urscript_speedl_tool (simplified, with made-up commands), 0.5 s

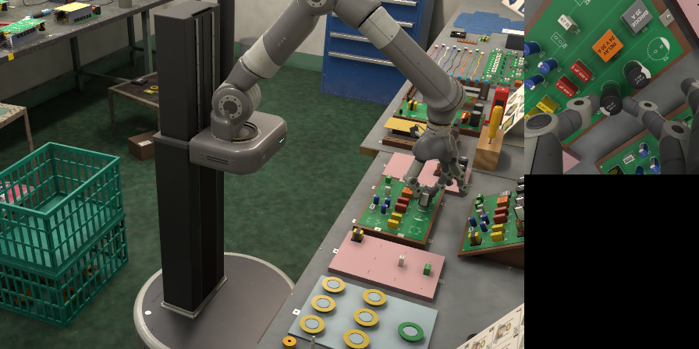R 470 801 1359, 1 100 0, 94 -1 34, 25, tips 0 -26 176, 30 95 176, 0 22 178, -30 97 176. Base. Camera 881, 2 49 87, 100 -3 0

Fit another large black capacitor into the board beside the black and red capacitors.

speedl(in_tool([-0.002, 0.001, 0.023, 0.00, 0.00, 0.00]), a=5)
rq_move(237)
set_thumb([0.000, 0.000, 0.000])
set_index([0.000, 0.000, 0.000])
set_middle([0.000, 0.000, 0.000])
set_ring([0.000, 0.000, 0.000])
set_base([0.000, 0.000, 0.000])
